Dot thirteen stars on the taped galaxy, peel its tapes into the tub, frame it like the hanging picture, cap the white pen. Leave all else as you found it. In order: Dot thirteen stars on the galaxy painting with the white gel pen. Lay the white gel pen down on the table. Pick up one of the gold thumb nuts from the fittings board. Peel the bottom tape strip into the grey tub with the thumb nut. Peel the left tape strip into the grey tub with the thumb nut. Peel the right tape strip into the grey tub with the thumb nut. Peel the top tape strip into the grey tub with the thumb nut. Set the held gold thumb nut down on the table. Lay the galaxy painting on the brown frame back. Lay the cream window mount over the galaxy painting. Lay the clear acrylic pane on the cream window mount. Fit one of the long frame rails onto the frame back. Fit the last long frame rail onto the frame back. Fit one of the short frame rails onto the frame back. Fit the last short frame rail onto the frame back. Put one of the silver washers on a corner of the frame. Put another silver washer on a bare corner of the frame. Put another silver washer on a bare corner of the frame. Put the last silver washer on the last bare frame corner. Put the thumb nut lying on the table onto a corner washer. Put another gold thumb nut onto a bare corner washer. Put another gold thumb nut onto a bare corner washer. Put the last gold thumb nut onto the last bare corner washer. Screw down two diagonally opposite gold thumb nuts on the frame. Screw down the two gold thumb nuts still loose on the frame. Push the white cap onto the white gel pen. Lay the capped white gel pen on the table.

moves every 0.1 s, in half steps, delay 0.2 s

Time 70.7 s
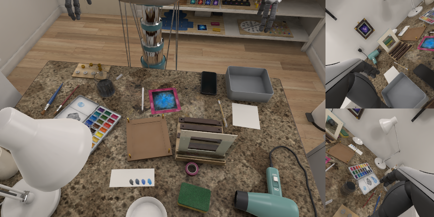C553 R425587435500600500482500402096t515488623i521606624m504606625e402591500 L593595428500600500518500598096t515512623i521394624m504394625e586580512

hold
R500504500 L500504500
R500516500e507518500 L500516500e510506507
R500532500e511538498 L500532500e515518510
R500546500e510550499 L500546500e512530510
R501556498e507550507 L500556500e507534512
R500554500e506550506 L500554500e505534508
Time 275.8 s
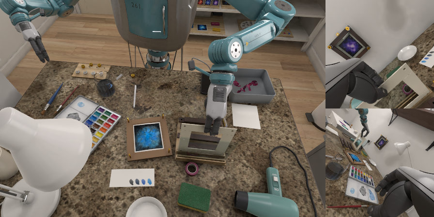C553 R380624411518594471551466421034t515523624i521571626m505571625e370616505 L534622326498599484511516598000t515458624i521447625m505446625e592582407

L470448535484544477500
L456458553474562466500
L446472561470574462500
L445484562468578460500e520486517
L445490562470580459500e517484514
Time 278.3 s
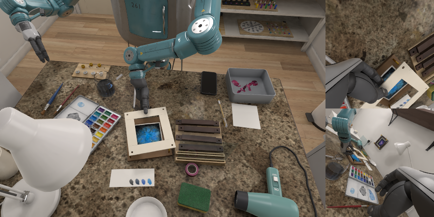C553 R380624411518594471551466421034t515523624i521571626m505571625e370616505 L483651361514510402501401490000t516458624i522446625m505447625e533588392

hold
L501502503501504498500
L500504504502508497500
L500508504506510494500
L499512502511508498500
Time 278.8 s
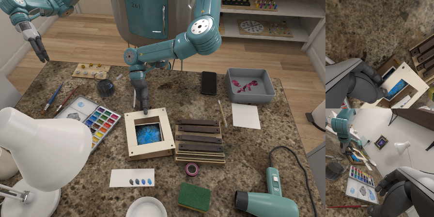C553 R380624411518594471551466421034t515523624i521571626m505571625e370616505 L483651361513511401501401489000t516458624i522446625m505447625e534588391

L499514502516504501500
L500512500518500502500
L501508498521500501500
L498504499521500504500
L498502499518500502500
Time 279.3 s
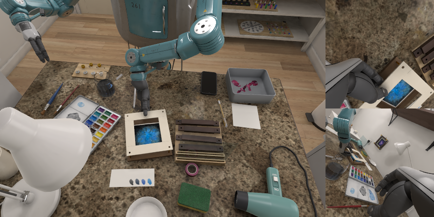C553 R380624411518594471551466421034t515523624i521571626m505571625e370616505 L482655362509523403499403477000t516458624i522446625m505446625e537588391

L501500498513500501500
hold
L500500500
L499500502502500501500
hold
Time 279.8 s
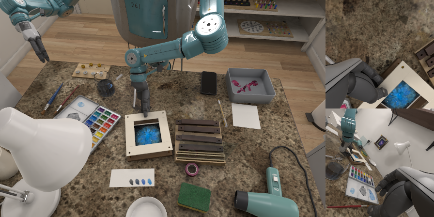C553 R380624411518594471551466421034t515523624i521571626m505571625e370616505 L482655361508534406501406466000t516458624i522446625m505446625e539586390

L500500500
hold
L501502498
hold
L502502497
L500502496
L500504496503500499500
L499504497504500500500
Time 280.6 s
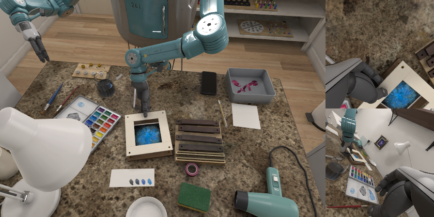C553 R380624411518594471551466421034t515523624i521571626m505571625e370616505 L482655361508534406501406466000t515458624i522446625m505446625e539586390

L501504498504500500500
L502506497504500500500
hold
L502508497503500499500
hold
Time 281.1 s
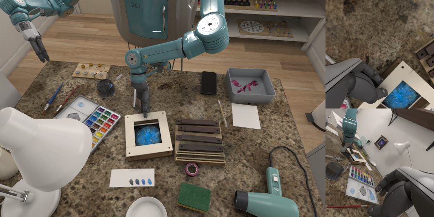C553 R380624411518594471551466421034t515523624i521571626m505571625e370616505 L482656361507537407502407463000t515459624i522447625m505446625e540586390

hold
L501504498
L501500498
L500500496
hold
L502502497503502499500
L501502498
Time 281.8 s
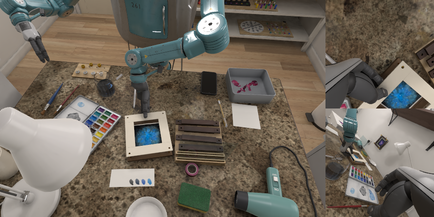C553 R380624411518594471551466421034t515523624i521571626m505571625e370616505 L482656361507537408502407463000t515459624i522447625m505446625e540586390

L501502498504500500500
L500502500
L500502500504500500500
L500504500
hold
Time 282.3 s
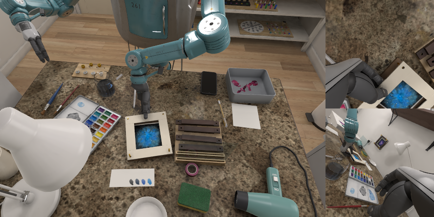C553 R380624411518594471551466421034t515523624i521571626m505571625e370616505 L483656360507540408501408460000t515458624i522447625m505446625e540586390

hold
hold
L498498499507500500500t501490496i499508497m500504498
L498496499515500503500t501500500i500501500m500501500
L501494498519500503500t500501500i500499500m500499500
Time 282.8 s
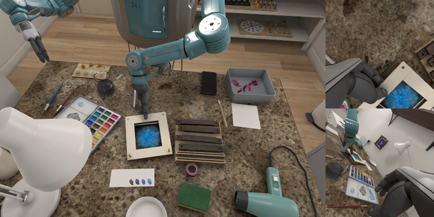C553 R380624411518594471551466421034t515523624i521571626m505571625e370616505 L482657360507542410502409458000t515459624i522447625m505446625e541586390

L501494498519500503500t500501500i500499500m500499500
L501494498518500502500t500502499i500498499m500498499
L500494500518500502500t500503499i500498499m500498499
Lt500506500i500495499m500496499
L500498500504500500500i499496500m500496500
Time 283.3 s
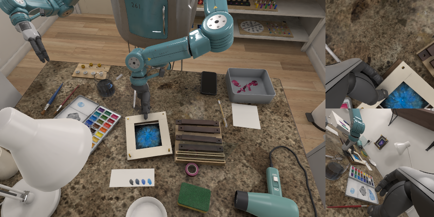C553 R380624411518594471551466421034t515523624i521571626m505571625e370616505 L483656360505556417504417444003t515461624i522444625m505443625e543584390

L499500502t500503501m500498500
L500502504
L499504509
L499504513
L499504513
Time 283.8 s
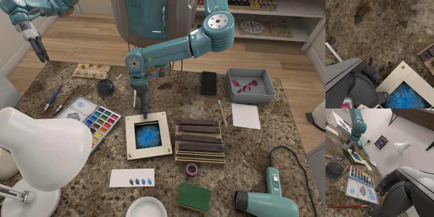C553 R380624411518594471551466421034t515523624i521571626m505571625e370616505 L482656361505559419504419441012t515466624i521440625m505439625e543584390

L499506513
L498508511
L497506512e496498500
L498502518e496496500
L498500522
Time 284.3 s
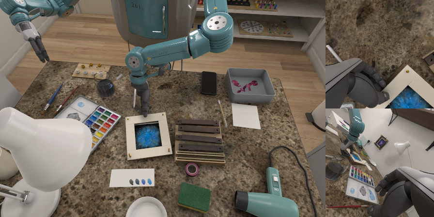C553 R380624411518594471551466421034t515523624i521571626m505571625e370616505 L482658365505559419504419441012t515466624i521440625m505439625e543585390

L497500519
L499500513
L500500507
L501500503
hold
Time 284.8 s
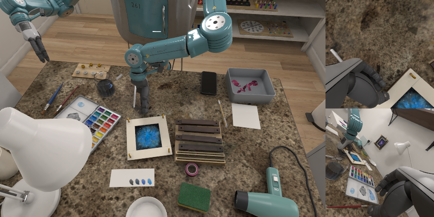C553 R380624411518594471551466421034t515523624i521571626m505571625e370616505 L481657369505559419504419441012t515466624i521440625m505439625e542585390

hold
L499480502t500501500i500499500m500499500
L501458503501498503500
L508436498501488513500
L521426490505474529500t500501500
L538430475508454550500
